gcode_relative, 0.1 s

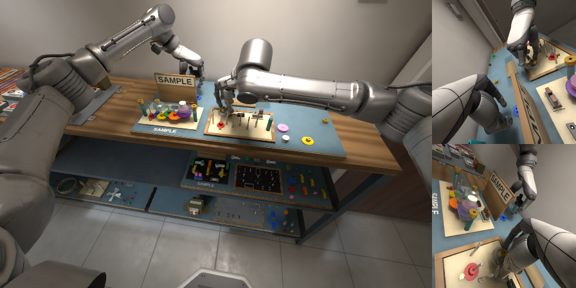R 657 70 913, 0 0 -100, 79 61 0, 8, tips 17 34 123, 19 69 124, 7 48 68, -11 46 60. L 771 206 933, 0 0 -100, -26 97 0, 12, tips 15 -31 134, 16 -71 135, 7 -47 80, -11 -43 71. Base. Camera 135 14 1296, 67 11 -74, 16 -99 0

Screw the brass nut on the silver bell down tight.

T1 G91 G1 X0.0 Y0.0 Z0.0 A0.0 B0.0 C0.0 S14.6
T1 M100 (middle) 0.0 0.3 1.8
T1 M100 (ring) 0.5 -0.7 2.8
T2 G91 G1 X0.0 Y0.0 Z0.0 A0.0 B0.0 C0.0 S12.0
